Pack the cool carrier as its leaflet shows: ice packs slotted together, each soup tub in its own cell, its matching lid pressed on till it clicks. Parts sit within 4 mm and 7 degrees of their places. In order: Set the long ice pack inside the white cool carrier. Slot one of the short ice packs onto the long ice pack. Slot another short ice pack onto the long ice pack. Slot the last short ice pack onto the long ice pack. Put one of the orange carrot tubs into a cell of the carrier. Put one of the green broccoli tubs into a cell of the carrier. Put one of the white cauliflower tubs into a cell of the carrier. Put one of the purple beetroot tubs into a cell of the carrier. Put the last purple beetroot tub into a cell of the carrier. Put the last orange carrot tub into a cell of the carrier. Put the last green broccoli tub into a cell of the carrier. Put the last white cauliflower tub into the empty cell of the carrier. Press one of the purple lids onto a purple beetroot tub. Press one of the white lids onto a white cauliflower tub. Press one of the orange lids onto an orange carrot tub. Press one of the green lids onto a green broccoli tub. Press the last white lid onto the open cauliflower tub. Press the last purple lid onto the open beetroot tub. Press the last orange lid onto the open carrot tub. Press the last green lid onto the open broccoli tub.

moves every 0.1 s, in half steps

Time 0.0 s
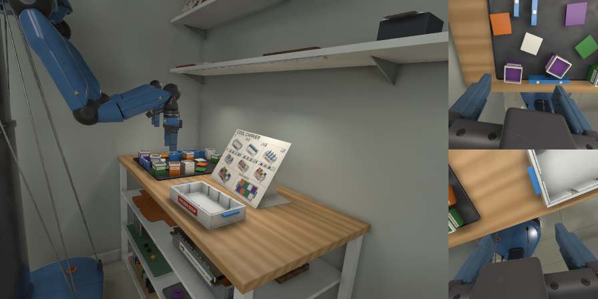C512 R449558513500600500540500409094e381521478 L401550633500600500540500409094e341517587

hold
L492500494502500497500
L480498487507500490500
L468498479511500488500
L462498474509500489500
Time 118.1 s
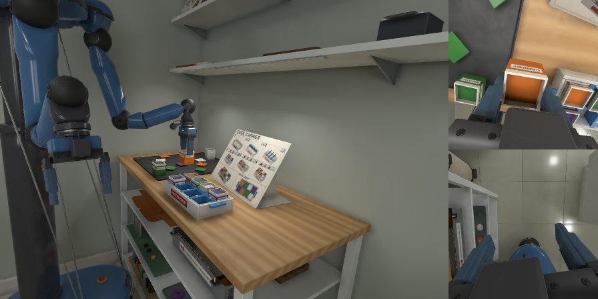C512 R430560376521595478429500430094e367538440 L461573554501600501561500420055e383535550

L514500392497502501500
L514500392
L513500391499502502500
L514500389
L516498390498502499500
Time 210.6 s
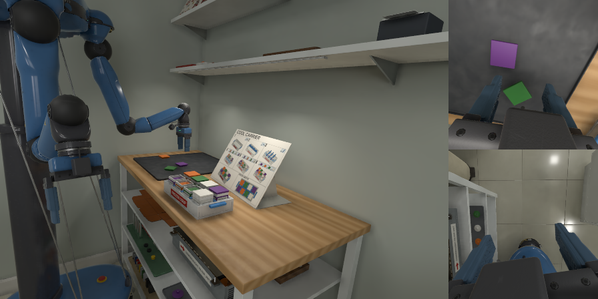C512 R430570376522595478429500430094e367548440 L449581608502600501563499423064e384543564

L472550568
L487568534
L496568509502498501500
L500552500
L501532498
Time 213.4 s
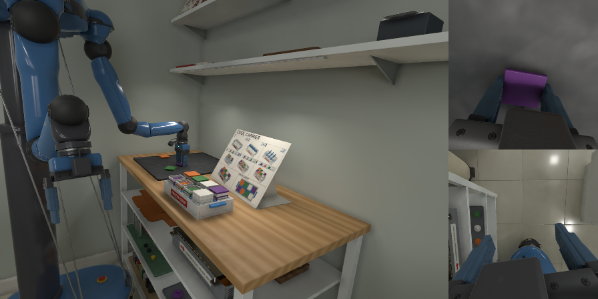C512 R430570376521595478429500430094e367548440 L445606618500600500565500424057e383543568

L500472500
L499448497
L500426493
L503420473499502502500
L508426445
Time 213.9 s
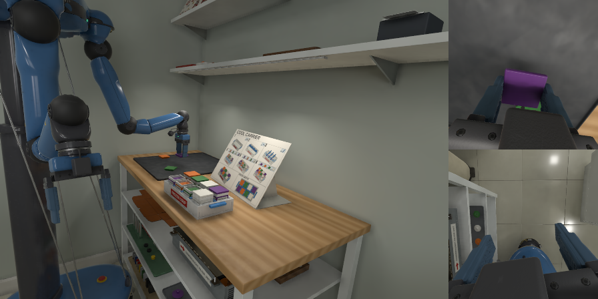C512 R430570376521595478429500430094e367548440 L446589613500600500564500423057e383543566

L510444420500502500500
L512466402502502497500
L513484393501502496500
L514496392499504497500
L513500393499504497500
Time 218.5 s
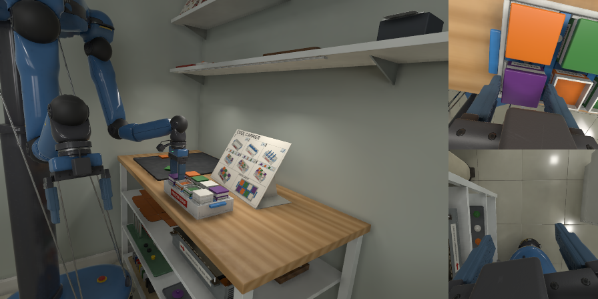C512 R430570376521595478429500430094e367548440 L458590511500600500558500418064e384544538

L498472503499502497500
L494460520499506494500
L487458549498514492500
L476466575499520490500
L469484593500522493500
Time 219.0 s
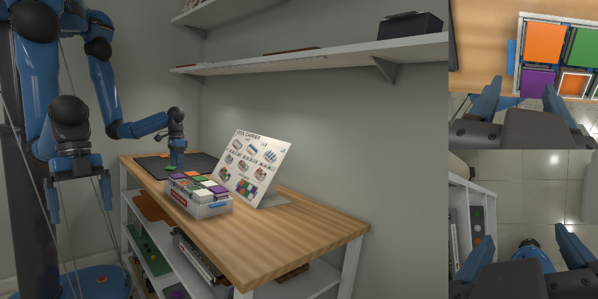C512 R430570376521595478429500430094e367548440 L455580521506600499549496413064e378546542

L467496603503524495500
L466500605505526496500
L465502606506528499500
L465502606507528500500
L463502605507528500500
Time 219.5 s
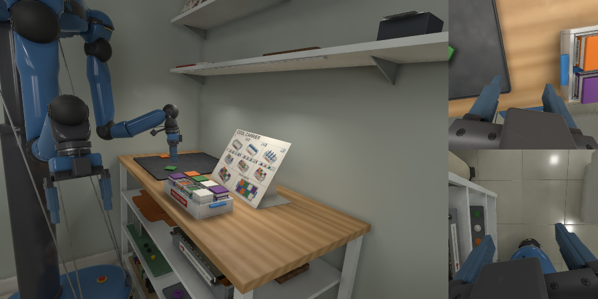C512 R430570376522595478429500430094e367548440 L446580550509600500526498403064e365548548

L463502605506528502500
L465502606508528503500
L465502606508530503500
L465502606507530504500
L465502606507530504500
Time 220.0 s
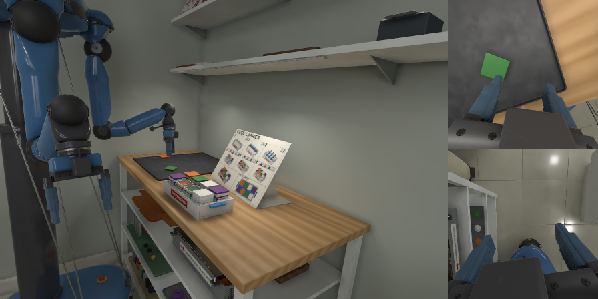C512 R430570376522595478429500430094e367548440 L436580579508600503498503400064e362548549

L465502606505530503500
L463502605505530503500
L464502608507530504500
L465502606506530506500
L465502606504530505500
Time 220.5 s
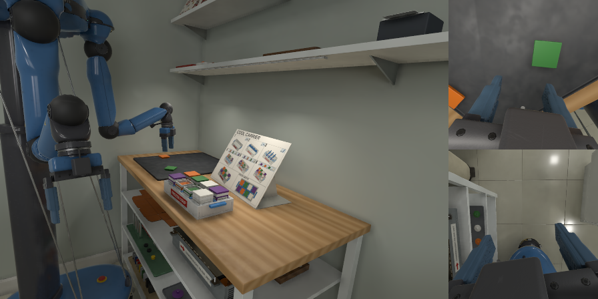C512 R430570376522595478429500430094e367548440 L427581608506600504470506405064e367548555

L465502606501530506500
L463500605500528507500
L463500605498528506500
L465502606497528505500
L465500606497528505500
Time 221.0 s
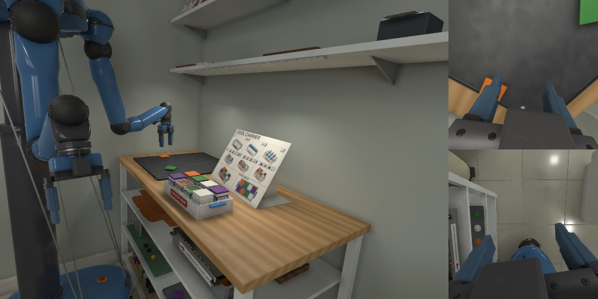C512 R430570376522595478429500430094e367548440 L417581636502600501445502417064e374544571

L464508604498526503500
L467520600499526502500
L473540580502524501500
L483562547502520501500
L494566520502516501500
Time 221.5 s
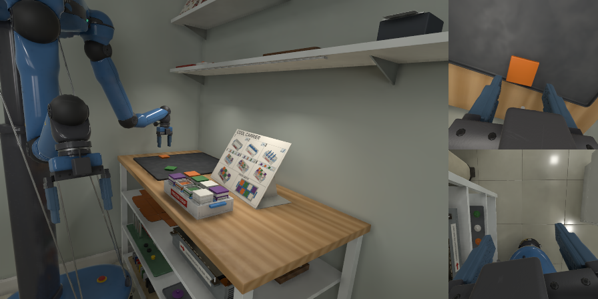C512 R430570376522595478429500430094e367548440 L409590659500600499427500432064e376538587

L498552506502512501500
L502532501503508499500
L503514499
L501504498500500500500
hold
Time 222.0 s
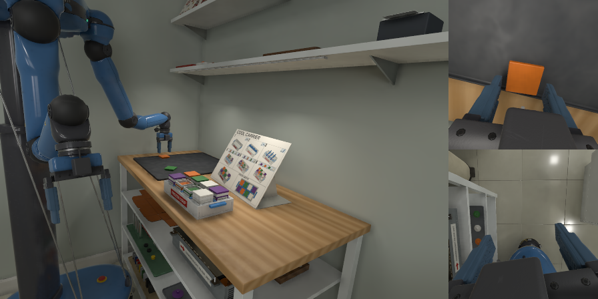C512 R430570376521595478429500430094e367548440 L409598660500600500423500436064e376538587

hold
L498516499500500500512
L498534499
L498538499
L499532502
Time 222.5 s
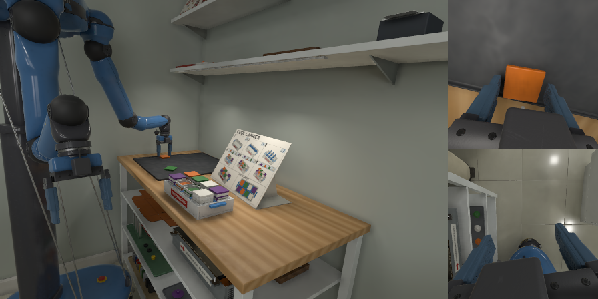C512 R430570376521595478429500430094e367548440 L409603659500600500423500436067e376538587

L499518502
hold
hold
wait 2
L500500500500498500460
L500500500500498500460
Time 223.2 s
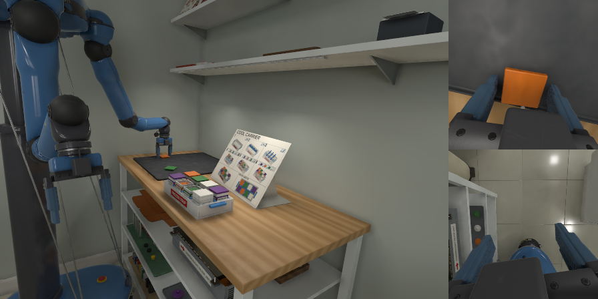C512 R430570376521595478429500430094e367548440 L409606660500600500423500436076e376537587

L500500500500500500460
hold
hold
L500498500500500500460
L500498500500500500490
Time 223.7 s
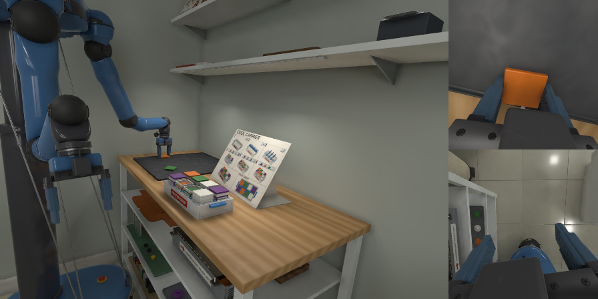C512 R430570376521595478429500430094e367548440 L409606660500600500423500436057e376537587

L500500500500500500490
L500490500500500500490
L500472500
L499452497
L501432496
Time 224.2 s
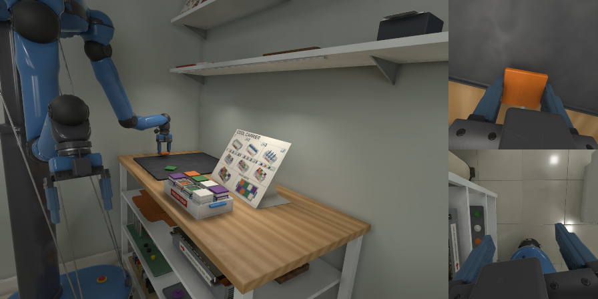C512 R430570376521595478429500430094e367548440 L409598659500600500423500436057e376538586

L507422478
L517424453500502500500
L525440430
L533462411
L537482402498502499500
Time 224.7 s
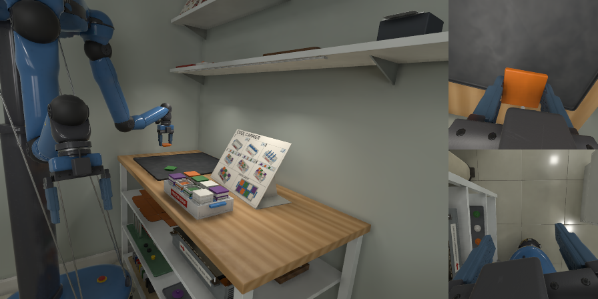C512 R430570376521595478429500430094e367548440 L415582642500600501423501437057e375542577

L538496400501502498500
L538502400502502497500
L538502400502502497500
L538502400501502496500
L538502400
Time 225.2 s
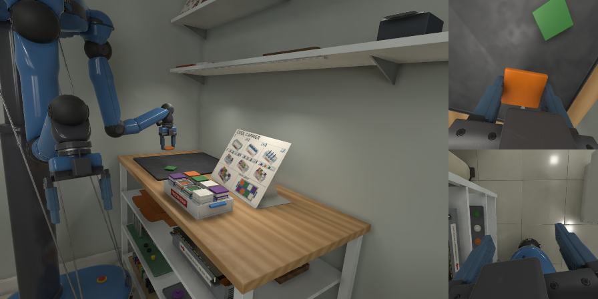C512 R430570376521595478429500430094e367548440 L425582615503600504422505438057e370547560

L538502400499500497500
L538502400499502497500
L538502400
L538502400497502498500
L536502399
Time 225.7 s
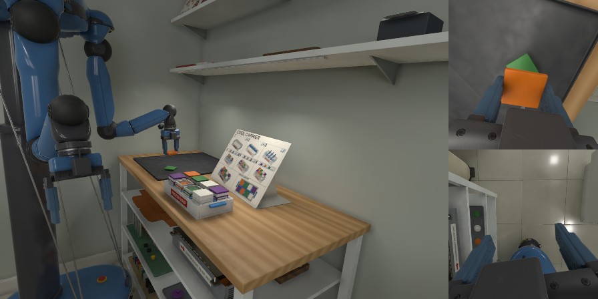C512 R430570376521595478429500430094e367548440 L435582588505600503421506439057e365548551

L538502400497502498500
L539502398
L539502398496502499500
L538502400
L536500399
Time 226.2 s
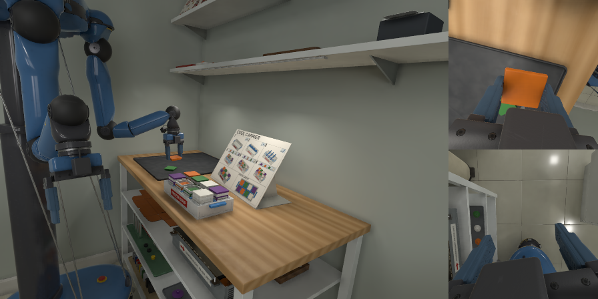C512 R430570376521595478429500430094e367548440 L445583560505600502420505440057e366548549

L537500397497502501500
L538502400496502502500
L538502400
L538502400498500503500
L538500400498502503500
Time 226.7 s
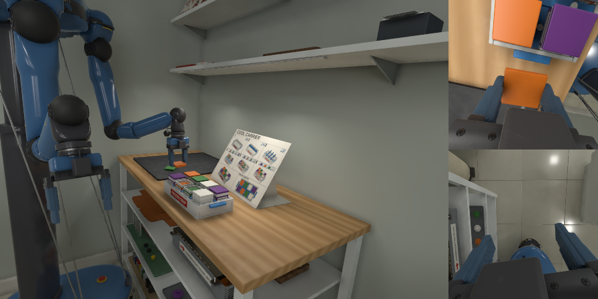C512 R430570376521595478429500430094e367548440 L454583535503600501420503440057e376547545

L536500399498502503500
L537500397499502504500
L538500400
L536500406499500502500
L532500416
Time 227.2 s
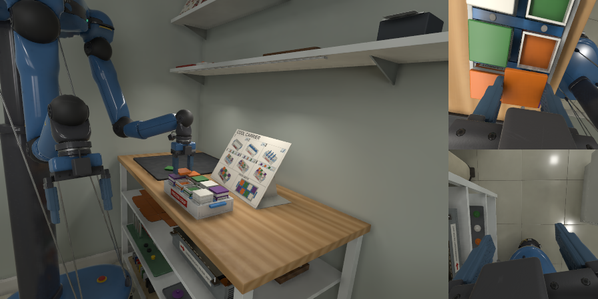C512 R430570376521595478429500430094e367548440 L465583505500600501419500442057e391542535

L524500432
L517500453498502499500
L511500473
L505498489
hold
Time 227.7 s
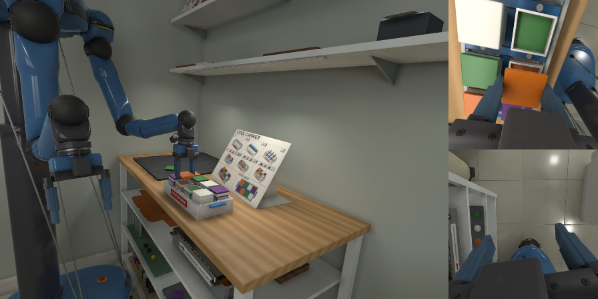C512 R430570376521595478429500430094e367548440 L468583496500600500418500442057e397538530

hold
hold
hold
L497510501
L497520501
L499522502
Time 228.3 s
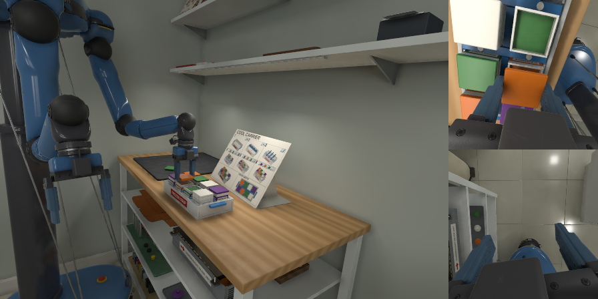C512 R430570376521595478429500430094e367548440 L468586496500600500418500442057e396538530

L499522502
L500522500
L500522500
L500520500
L499522502
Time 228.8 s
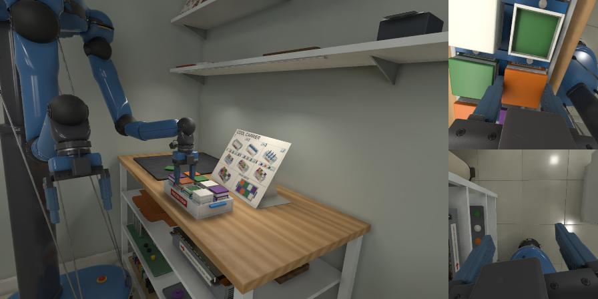C512 R430569376522595478429500430094e367548440 L468590496501600500418500442057e396539530

L499524502
L499526502
hold
L499524502
L499514502
L497504501
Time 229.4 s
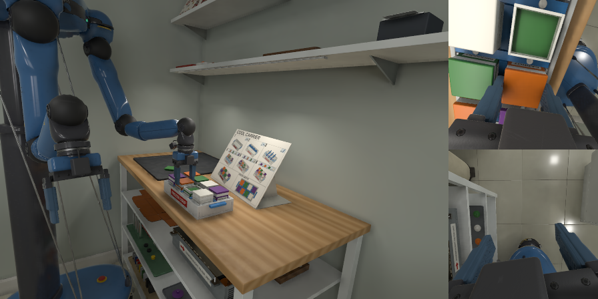C512 R430570376522595478429500430094e367548440 L468590496500600500418500442057e396539530

L497500501
L499498502
hold
hold
L500498500502500501510
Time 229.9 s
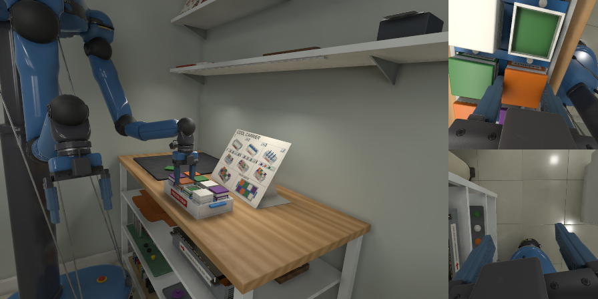C512 R430570376522595478429500430094e367549440 L468590497500600500418500442057e396539530

L500498500502500501507
hold
hold
hold
hold
L499490502
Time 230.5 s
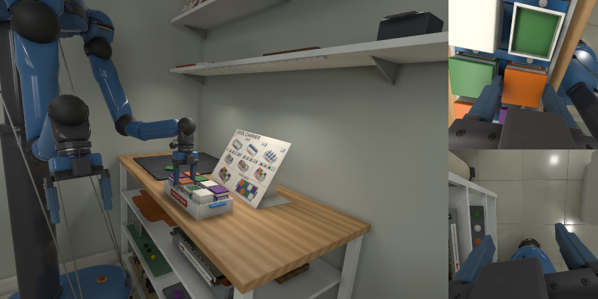C512 R430570376522595478429500430094e367548440 L468590497500600501418500442064e396539530

L497474505500498500500
L492458519498494499500
L485450540498490499500
L478456565498486496500
L473470583497484491500
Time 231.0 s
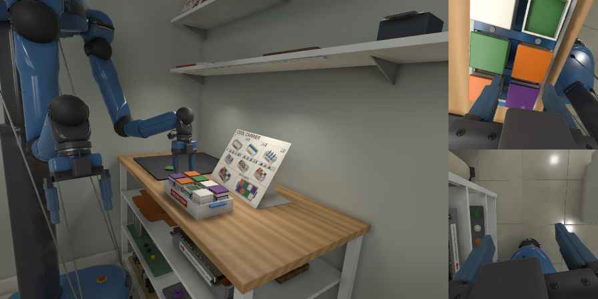C512 R430570376521595478429500430094e367548440 L465580505502600499423501436064e392541534

L468486594498482489500
L465496599498480492500
L463502598499478494500
L464504597499478497500
L466504598501480498500
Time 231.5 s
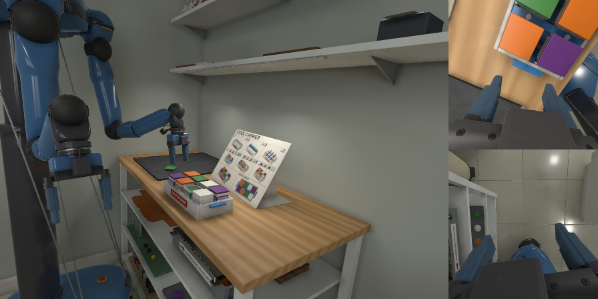C512 R430570376522595478429500430094e367548440 L456578532510600498437504423064e376547545

L465504599503478499500
L464504601503478499500
L464504601503478499500
L464504601502478501500
L465504599502478501500
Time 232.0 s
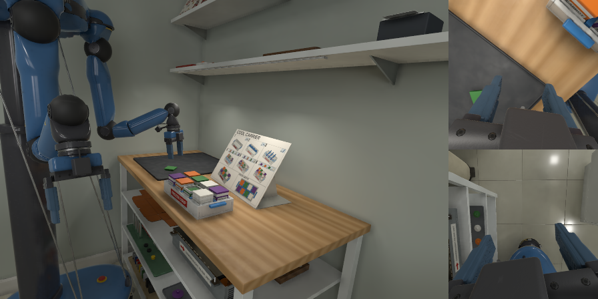C512 R430570376522595478429500430094e367548440 L447579557511599501452506412064e366548549

L465506599503478502500
L463510598502478504500
L463520595500480507500
L463536591497480512500
L470552574497482512500
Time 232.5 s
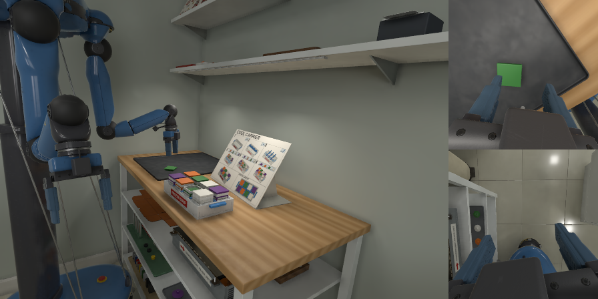C512 R430570376522595478429500430094e367548440 L437583586505600501472502404064e365548551

L481566547498484511500
L491564525498488506500
L496550509501492503500
L499530502
L500512500501498498500
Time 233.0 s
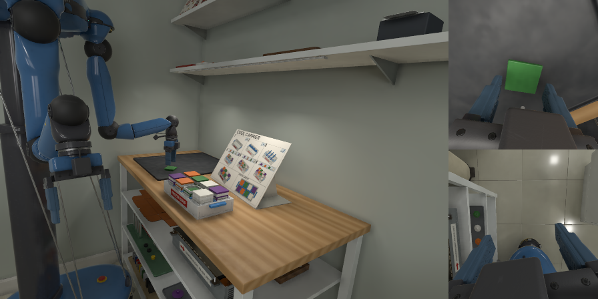C512 R430570376521595478429500430094e367548440 L434598593499600500482500402064e366548552

hold
hold
hold
L500518500500500500512
L500534500
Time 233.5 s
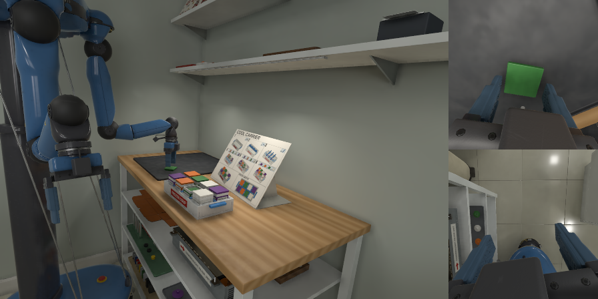C512 R430570376521595478429500430094e367548440 L434601593500600500482500402064e366548552

L500538500
L499532502
L499518502
L500506500
hold
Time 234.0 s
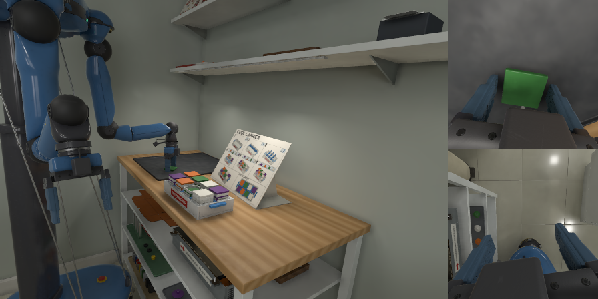C512 R430570376521595478429500430094e367548440 L434606593500600500482500402076e365548552

hold
L500498500
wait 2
L500500500500500500460
L500500500500500500460
L500500500500500500460
hold
L500498500500500500460
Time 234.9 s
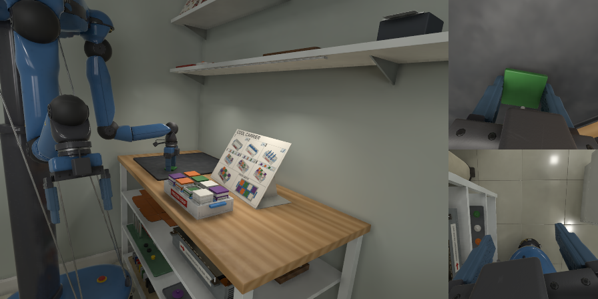C512 R430570376521595478429500430094e367548440 L434606593500600500482500402057e365548552

L500498500500500500490
L500496500500500500490
L500480500500502500490
L500460500
L501438496500506500500
